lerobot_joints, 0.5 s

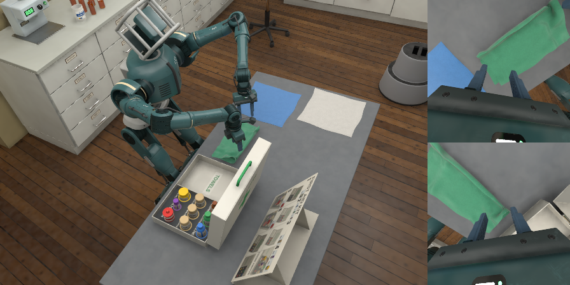R joints 109 24 -117 87 -70 67 3, 516 -93 102, 5 9 -99, 80 -60 -1, 50. L joints 116 32 -123 106 -77 54 15, 471 99 105, 16 -19 -97, -77 -63 0, 49. Torso joints 332. Base. Camera 1033 -1070 1343, -37 56 -74, 88 48 -8
{"right_j1.pos": 108.9, "right_j2.pos": 24.0, "right_j3.pos": -117.2, "right_j4.pos": 86.9, "right_j5.pos": -70.4, "right_j6.pos": 66.8, "right_j7.pos": 2.8, "right_grip.pos": 46, "left_j1.pos": 116.1, "left_j2.pos": 32.4, "left_j3.pos": -123.2, "left_j4.pos": 106.1, "left_j5.pos": -76.6, "left_j6.pos": 53.5, "left_j7.pos": 15.0, "left_grip.pos": 45, "t1.pos": 332.3, "forward.pos": 0.0, "left.pos": 0.0, "turn_left.pos": 0.0}

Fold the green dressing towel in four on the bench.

{"right_j1.pos": 107.8, "right_j2.pos": 16.0, "right_j3.pos": -119.5, "right_j4.pos": 79.0, "right_j5.pos": -65.4, "right_j6.pos": 70.5, "right_j7.pos": 15.1, "right_grip.pos": 46, "left_j1.pos": 117.1, "left_j2.pos": 31.4, "left_j3.pos": -125.4, "left_j4.pos": 117.0, "left_j5.pos": -94.1, "left_j6.pos": 48.2, "left_j7.pos": 46.9, "left_grip.pos": 45, "t1.pos": 332.9, "forward.pos": 0.0, "left.pos": 0.0, "turn_left.pos": 0.0}
